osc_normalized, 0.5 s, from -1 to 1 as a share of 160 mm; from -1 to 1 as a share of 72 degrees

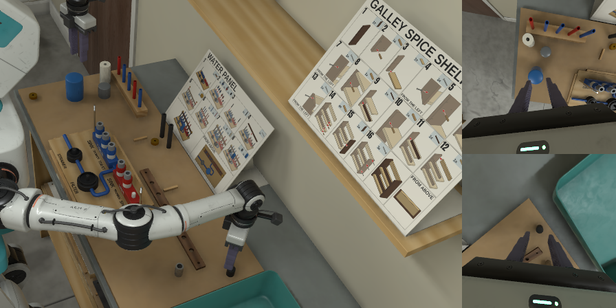R 589 -440 91, -1 1 -100, -70 -71 0, 50. L 451 413 203, 0 0 -100, 30 -95 0, 40. Base. Camera -77 -1211 1452, 44 57 -69, 87 -48 15

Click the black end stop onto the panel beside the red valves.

[0.008, -0.025, -0.135, 0.000, 0.000, 0.000, 0.23, 0.000, 0.000, 0.000, 0.000, 0.000, 0.000, 0.38, 0.000, 0.000, 0.000]
